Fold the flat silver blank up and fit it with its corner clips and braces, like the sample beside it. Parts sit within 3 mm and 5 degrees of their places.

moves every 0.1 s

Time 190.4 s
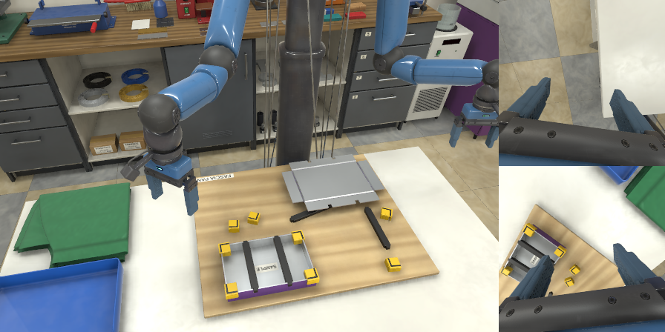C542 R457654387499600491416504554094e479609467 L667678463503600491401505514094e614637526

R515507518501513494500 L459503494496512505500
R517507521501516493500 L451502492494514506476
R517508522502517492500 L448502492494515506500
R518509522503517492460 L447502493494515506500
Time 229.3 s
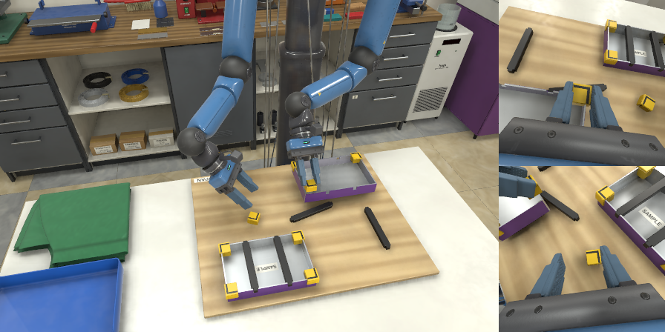C542 R499687418565574482472501404056e488633503 L542683427513567427402500482029e593636523

R493509493499503501500 L499509501501500501500
hold
hold
hold
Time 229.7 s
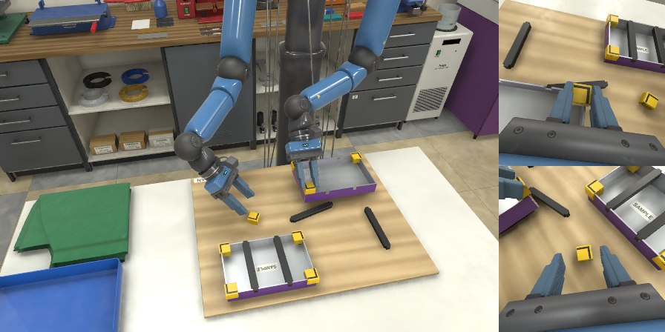C542 R497689416564574479470500405056e487632502 L541685427513567427402500482029e593636523

hold
R505508497 L499501499
R511515495 L499502499499499499500
R512517495501499500500 L499503500
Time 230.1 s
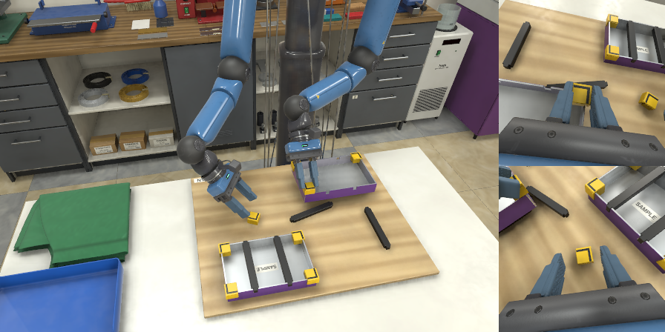C542 R500693415564574480470500405056e488632501 L541685427514567427402500482029e592636523

R509517496 L500504500
R505516498 L501504500
R502514500500500500460 L500505500
R500509500499500500460 L500507500
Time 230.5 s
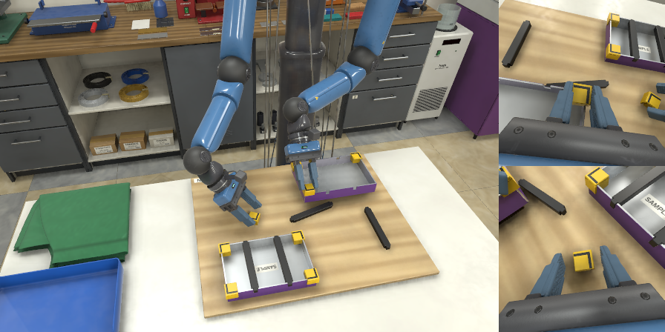C542 R502700414564574481471501404056e487631497 L541687427514567427402500482029e592636523

R500504499500500500460 L500508500
L500506500
R500500500 L500504500
L500502500
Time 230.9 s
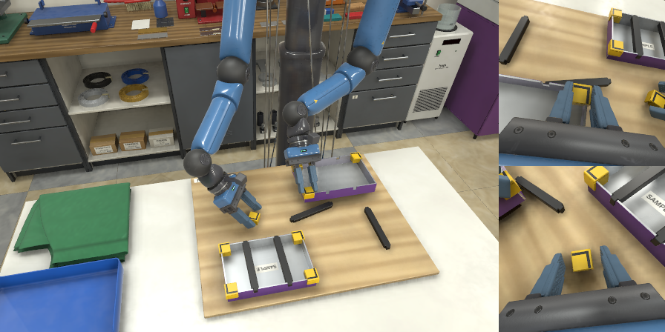C542 R502701413564574481471501404056e487630497 L541690427514567427402500481029e592636522

hold
hold
R500500499500500500460
R500500499500500500470
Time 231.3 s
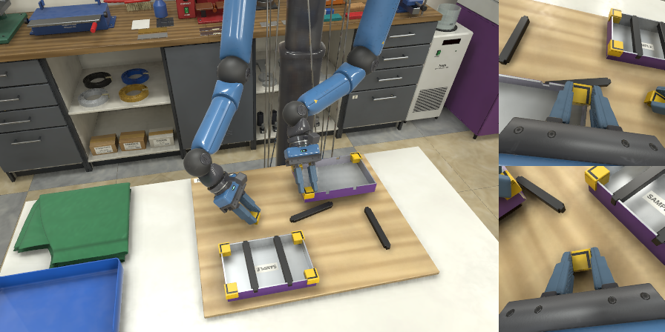C542 R502701414564574481471501404029e487630497 L541690427514566426402500481029e592636522

hold
R500500500
hold
hold
L500501500501500500516
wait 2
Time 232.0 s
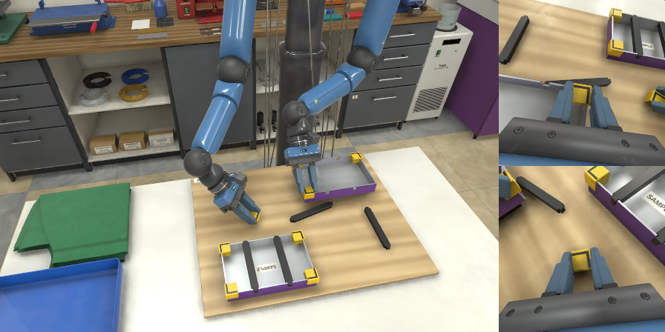C542 R502701414564574481471501404029e487630497 L541690427514567427402500481029e592636522

L500501500500500500500
hold
hold
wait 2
R501495500 L500499500
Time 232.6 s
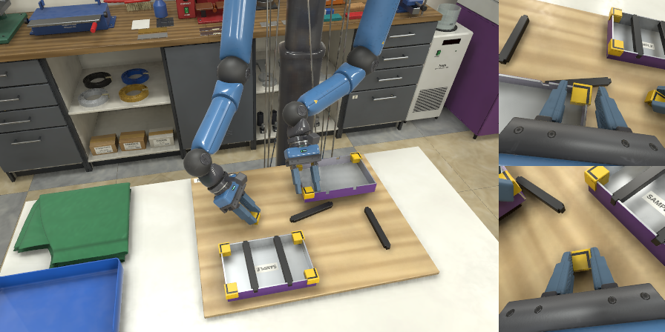C542 R502701414564574481471501404029e487630497 L541690427514567427402500481045e592636522

R503487501
R512480504500498500500 L500494501
R526477508500496500500 L501485502
R538478511500494500500 L508482508
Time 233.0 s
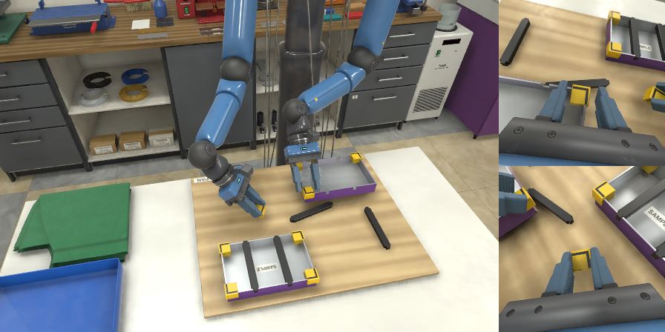C542 R508693415564575483473500404029e490632501 L541687427514567427402500482045e592636523

R544481512500493499500 L519484518
R547483513500493499500 L529488528500500500515
R548485513500492500500 L535493534
R547487513500492500500 L537496536
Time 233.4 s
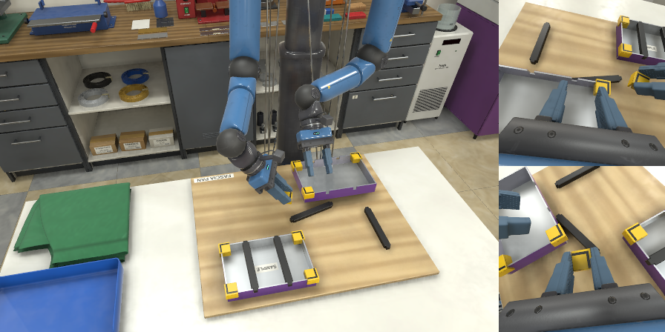C542 R526687420565575489482500402029e496634506 L550682437514567427402500482045e605638534

R547489513500492499500 L537496537
R547490513500492499500 L537496537
R547490513500493499500 L537496536
R548492513500493499500 L537496536
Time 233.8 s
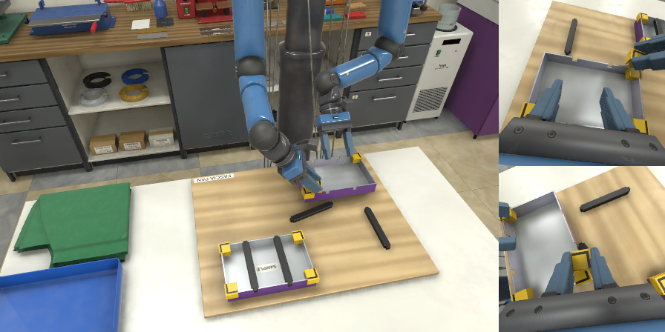C542 R549681427567575498496500400029e501635507 L569680455514567427402500482060e623635549

R548493514500492499500 L538496537
R548494514499492500500 L534496534
R548495513499492500500 L528497527
R547498513500492500500 L519499518
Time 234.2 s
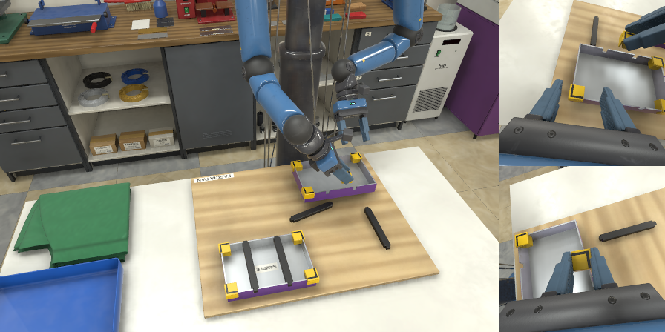C542 R571679433566575505508500400029e507634506 L584678470514567427402500482060e640628559

R546500512500493499500 L508500507
R540505510500494499500
R528510508500495500500
R516513505500497500500 L499499500
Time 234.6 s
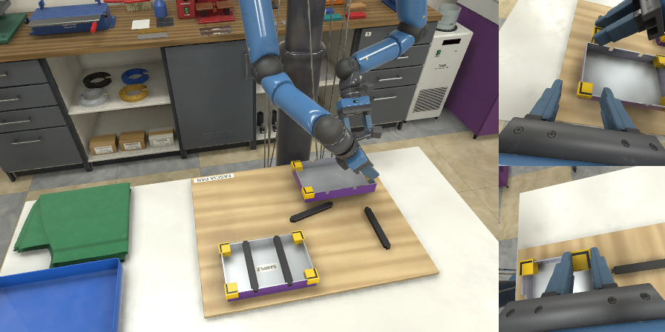C542 R589681438566575512518500402029e513632502 L586678472514567427402500482060e642626561

R506512502
R500509500
R499504500
hold
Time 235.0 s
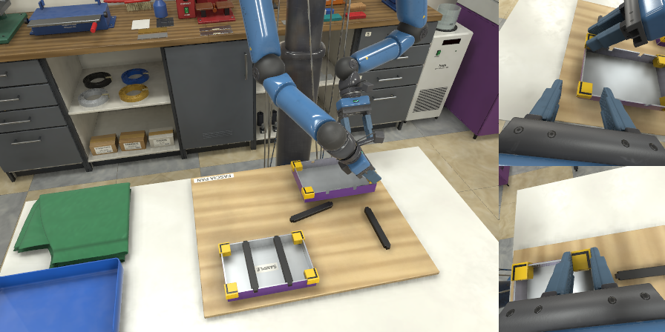C542 R590685438566574512519500402029e514631501 L586678472514567427402500481060e642626560

hold
R500502499
R501503498 L500500500
R501503498
R500503499
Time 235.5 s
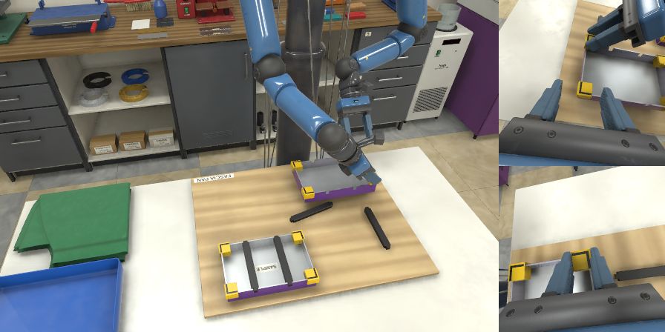C542 R591686438566574512519500402029e515631500 L586678472514567427402500481060e642626560

R499504500
R500505501
R500506500
R500507500
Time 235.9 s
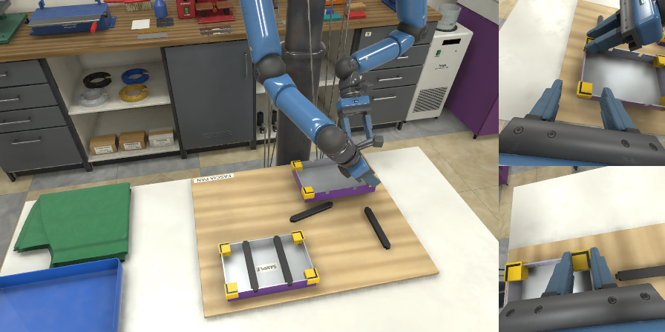C542 R590689438566574512519500402029e515631500 L586678472514567427402500481060e642626560

R500506500
R500504500
R500502500
hold
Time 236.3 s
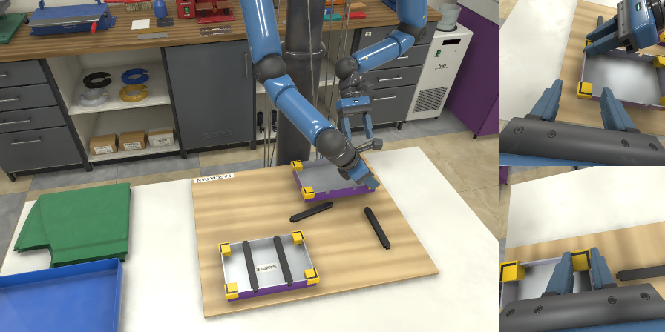C542 R590690438566574512519500402029e515631499 L586678472514567427402500481060e642626560

hold
R500501500500500500516
hold
hold
